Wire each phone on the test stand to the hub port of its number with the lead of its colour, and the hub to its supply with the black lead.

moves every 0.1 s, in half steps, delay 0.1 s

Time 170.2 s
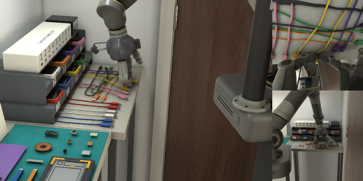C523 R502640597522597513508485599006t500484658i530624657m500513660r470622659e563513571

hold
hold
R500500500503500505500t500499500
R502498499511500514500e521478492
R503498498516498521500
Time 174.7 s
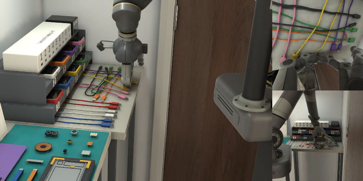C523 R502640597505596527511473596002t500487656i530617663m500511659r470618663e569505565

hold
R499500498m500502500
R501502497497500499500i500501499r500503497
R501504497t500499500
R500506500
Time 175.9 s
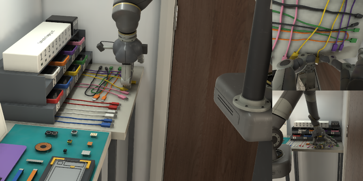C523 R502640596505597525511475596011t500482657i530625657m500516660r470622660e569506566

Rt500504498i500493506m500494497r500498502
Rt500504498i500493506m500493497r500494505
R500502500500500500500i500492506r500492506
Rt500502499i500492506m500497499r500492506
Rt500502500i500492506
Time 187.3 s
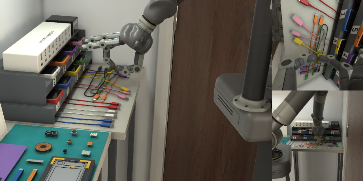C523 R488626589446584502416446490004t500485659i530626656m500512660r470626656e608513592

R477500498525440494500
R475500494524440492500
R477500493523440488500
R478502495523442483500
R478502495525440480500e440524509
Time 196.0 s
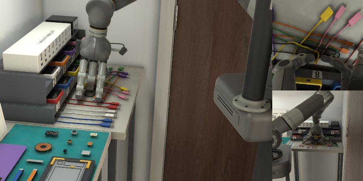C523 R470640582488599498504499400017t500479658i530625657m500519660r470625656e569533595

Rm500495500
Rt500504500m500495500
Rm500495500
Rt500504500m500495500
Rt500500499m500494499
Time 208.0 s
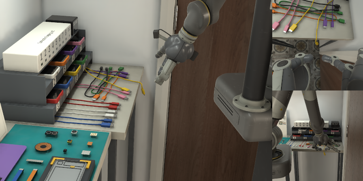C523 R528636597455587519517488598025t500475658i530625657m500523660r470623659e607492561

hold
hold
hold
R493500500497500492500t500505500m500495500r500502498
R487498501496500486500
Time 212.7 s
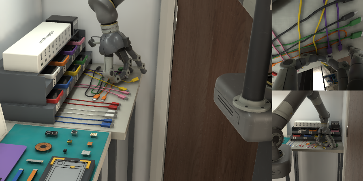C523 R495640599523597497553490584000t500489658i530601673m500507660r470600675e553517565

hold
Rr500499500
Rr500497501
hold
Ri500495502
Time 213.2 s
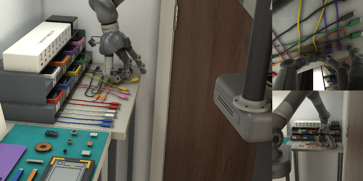C523 R495640600523597497553490584000t500489658i530601673m500507660r470596676e553517565

Rt500512492i500498501m500481487r500502499
Rt500503496i500506497m500493494r500515492
Rt500494500i500514492m500506499r500517491
Rt500491501i500522485m500511500r500521487
R502502499t500491501i500519486m500512501r500516489
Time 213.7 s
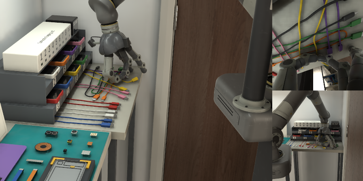C523 R495641599523597497553491585000t500487657i530610668m500508658r470610669e553517566

Rt500494500m500508501r500511491
Rt500498500m500502501r500506494
Ri500501499r500505496
hold
Rr500503497
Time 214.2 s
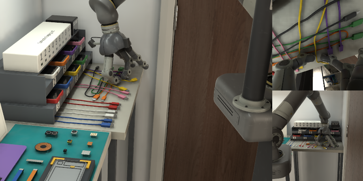C523 R495641599522597496552491585014t500480658i530625657m500518660r470621660e553517566

Rr500504496
hold
R500494500
R503482501
R508472497
R513466494500498500500
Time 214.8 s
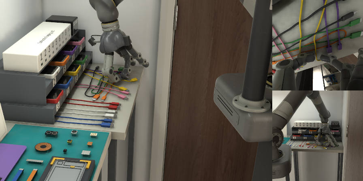C523 R496637599522597496552491585014t500480658i530625657m500517660r470621660e555515565

R525470487498494501500
R539480476497490502500
R544488472497490502500
R541492474497490499500
R535494480497492499500
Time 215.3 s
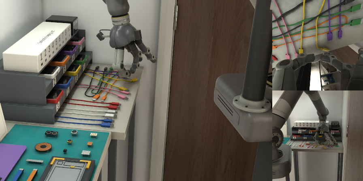C523 R506632593521598496545494589014t500480658i530625657m500517660r470621660e563507561

R528496485498494501500
R517498489498496501500
R506498494499498498500
hold
hold
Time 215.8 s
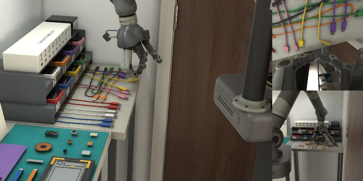C523 R509631591521598496542495591014t500480658i530625657m500517660r470621660e566504559

hold
R498502504501484502500t500501500
R494502509503466501500
R493502511504456500500
R491504513506450501500
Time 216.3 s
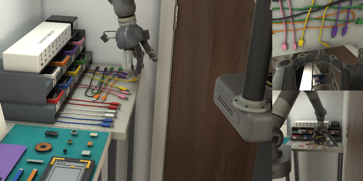C523 R508632593521598502522493597013t500481658i530625657m500517660r470621660e566504559

R491506515505444504500
R490504518505438504500
R491504520505432504500
R490506518506430506500e520490506
R492506517506434506500
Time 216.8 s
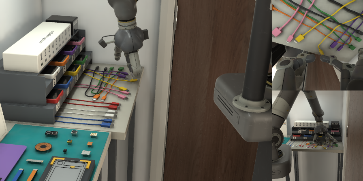C523 R505634598511598517462488592013t500481658i530625657m500517660r470621660e569503559

R496508512505440508500
R499514506505448511500
R501518502503458512500
R501520502502470511500
R503522501500480507500
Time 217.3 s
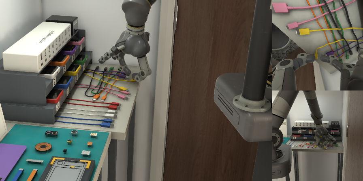C523 R504638600493597522426480565013t500481658i530625657m500517660r470621660e574500561

R502520499499490503500
R500514500
R500506500
hold
hold
hold
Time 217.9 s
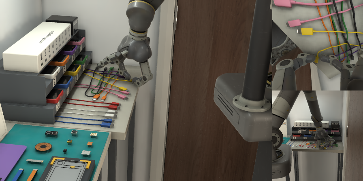C523 R504641600491597521424480561013t500481658i530625657m500517660r470621660e574501562

hold
R502500499501500502500
R502500499502500503500
Rt500499500
hold
hold
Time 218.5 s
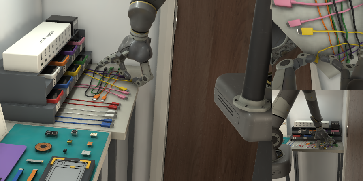C523 R504641600490597522424478561013t500481658i530625657m500517660r470621660e574501561

Rt500501500m500498499r500503497
Rt500503499i500496503m500494497r500501499
Rt500506497i500493506m500490495r500498502
Rt500507497i500492506m500489495r500494504
Ri500492506m500493497r500493505
Rt500502499i500492506m500498500r500492506
Ri500492505m500499500r500492505
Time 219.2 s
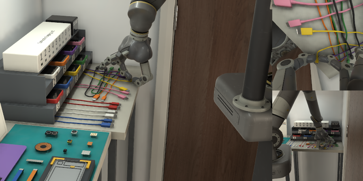C523 R504641600490597522424478561006t500484657i530615664m500512658r470614666e574501561

Rt500501499i500493505
Rt500500499i500494504m500501500r500499500
Rt500499500i500500501
Rt500500501i500504498m500500501r500505496
Rt500500501i500507495m500500501r500506496
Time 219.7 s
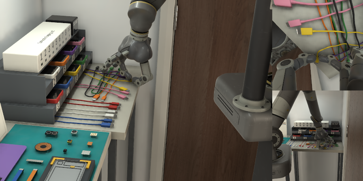C523 R504641600490597522424478561007t500484657i530609669m500513659r470609669e574501561

Ri500507495r500507495
Ri500513489m500501500r500511492
Rt500502500i500511491m500499500r500511491
Rt500505500m500495500
Rm500496500
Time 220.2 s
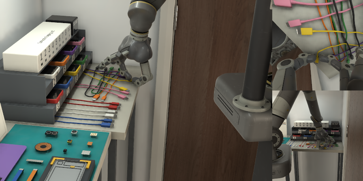C523 R504641600490597522424478561006t500484658i530623658m500513660r470622659e574501561

Rt500503498i500500501m500495497r500501500
Rt500507495i500496504m500486491r500496504
Rt500512491i500493506m500478484r500493506
Rt500513491i500493506m500477484r500493506
Rt500514491i500492506m500476484r500492506
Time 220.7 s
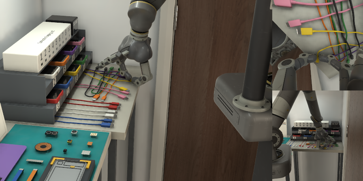C523 R504641600490597522424478561005t500485658i530620661m500513660r470620661e574501561

Ri500492506r500492506
Ri500492506r500492506
Ri500492505r500492505
Ri500492505r500492505
Ri500493504r500492505
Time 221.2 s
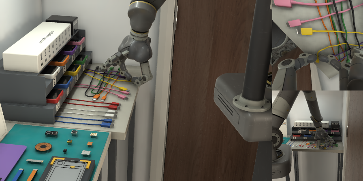C523 R504641600490597522424478561005t500485658i530608670m500513660r470608669e574501561

Ri500492504r500492505
hold
Rt500515491i500494503r500497501
Ri500494503r500499500
Ri500503498r500504497
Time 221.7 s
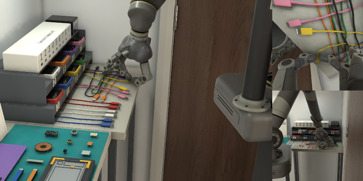C523 R504641600490597522424478561005t500486658i530599675m500513661r470599675e574501561

Ri500514492r500514492
Rr500514492
Ri500513491r500513491
Ri500513490r500510492
Ri500512490r500509493
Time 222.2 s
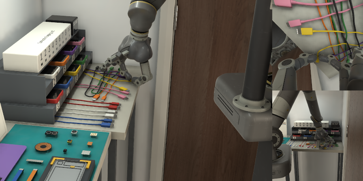C523 R504641600490597522424478561005t500486658i530615664m500513661r470615664e574501561

Rr500511491
Ri500506495
hold
hold
R498502501492500491500
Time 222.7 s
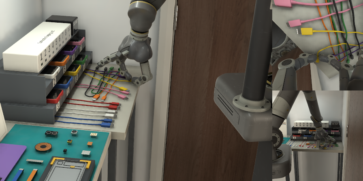C523 R504641600490597522424478561005t500486658i530626656m500513661r470626656e574501561

R498502501484502482500
R497504502484502482500
R498506501486502485500
R498508501
R500510500498500497500
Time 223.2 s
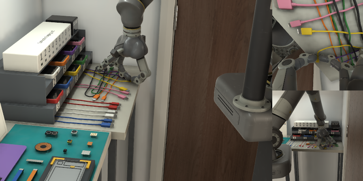C523 R504641600503599511423496564005t500486658i530626656m500514661r470626656e571506569

hold
R500508500
hold
hold
hold
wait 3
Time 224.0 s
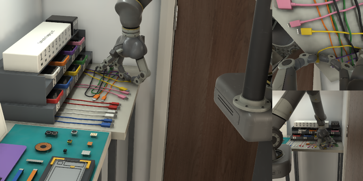C523 R504641600504599511423496564005t500486658i530626656m500514661r470626656e571506569

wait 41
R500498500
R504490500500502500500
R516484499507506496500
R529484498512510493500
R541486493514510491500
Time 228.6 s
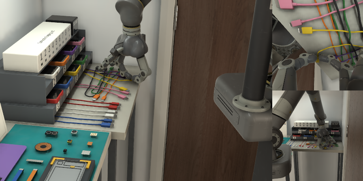C523 R507639600506599514425496566004t500486658i530626656m500513661r470626656e571504565

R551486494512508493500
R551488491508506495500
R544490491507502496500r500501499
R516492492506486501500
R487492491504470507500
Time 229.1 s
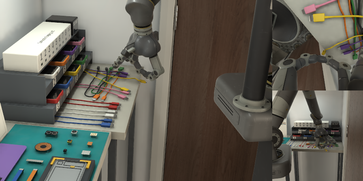C523 R519636598511597522428492569000t500490656i530626656m500507657r470626655e576498557

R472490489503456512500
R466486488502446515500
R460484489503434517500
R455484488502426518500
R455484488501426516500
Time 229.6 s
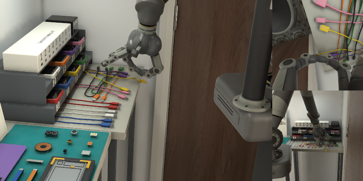C523 R509632595486596524405480524000t500490656i530626656m500507657r470626655e584494556

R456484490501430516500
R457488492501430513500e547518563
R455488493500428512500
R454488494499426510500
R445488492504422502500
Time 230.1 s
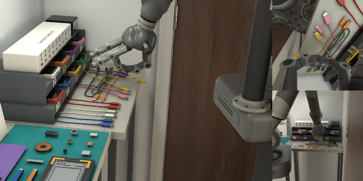C523 R496628591464593508414470458000t500490656i530626656m500507657r470626655e595501573

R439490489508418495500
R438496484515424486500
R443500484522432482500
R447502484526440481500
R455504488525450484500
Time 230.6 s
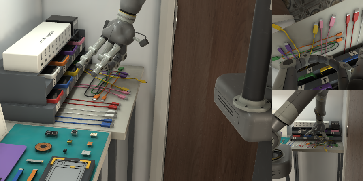C523 R481627587474596497462487409000t500490656i530626656m500507657r470626655e584513586

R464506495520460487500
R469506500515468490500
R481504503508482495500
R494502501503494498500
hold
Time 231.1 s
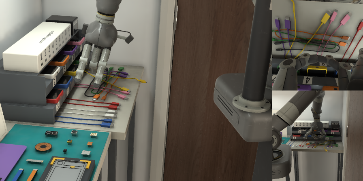C523 R473629586483598504490503400000t500490656i530626656m500507657r470626655e574517584

hold
hold
R515492493494520501500t500490502i500499501m500511503r500498502
R534484486487540506500t500489502m500512503
R549476481483558511500m500512503
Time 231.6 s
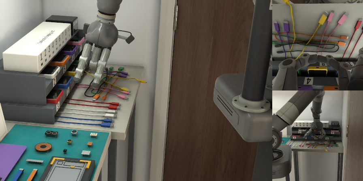C523 R476627585482598502476498403004t500485657i530625656m500512658r470625656e577514583

R559472477481570512500m500507502
R560474472481578512500
R559478466482584509500t500499500
R553486460481592503500m500500501e527448426
R547492454479596497500t500501500m500499500e508460429
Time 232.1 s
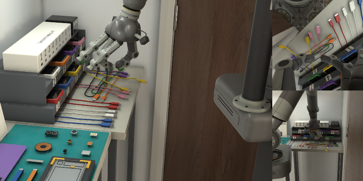C523 R492621576474597504416479450017t500479657i530625657m500519660r470625657e591498567

R537498451479596492500e495470435
R530502450482596490500e485480443
R526508451484594489500
R521512454487590487500
R517514456489588483500
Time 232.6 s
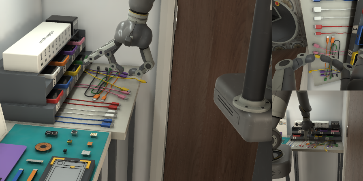C523 R501622563487599506409486539015t500480657i530625657m500518660r470625657e587492552

R511518458492588484500
R506520461493590485500
R499520468498588485500
R491520475504586483500
R486520481507578481500
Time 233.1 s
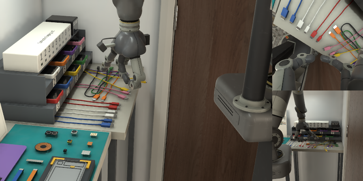C523 R502627554507600504470498595015t500480657i530625657m500518660r470625657e574496549

R484518486507566481500
R486516490505552485500
R490512492504538491500
R497506495501524494500
hold
